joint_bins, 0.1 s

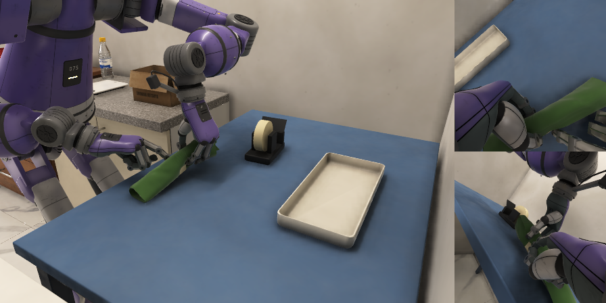R joints -8 22 -23 137 10 -34 -8, 304 -31 12, 35 25 -90, 73 53 43, 0, tips 33 78 94, 30 108 122, 5 40 64, -10 38 59. L joints 95 34 -91 121 55 -86 83, 373 42 47, -42 4 -90, -90 8 43, 16, tips 16 -24 125, 25 -55 126, 7 -55 126, -10 -44 56. Torso joints 413. Base. Camera 848 -525 396, -49 76 -42, 84 54 0

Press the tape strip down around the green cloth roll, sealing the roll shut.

129 127 127 128 127 127 128 0 128 128 128 128 129 128 128 128 128 128 128 128 128 128 128 128 128 128 128 3 128 128 128 128 128 128 128 128 128 128 128 128 128 128 128 128
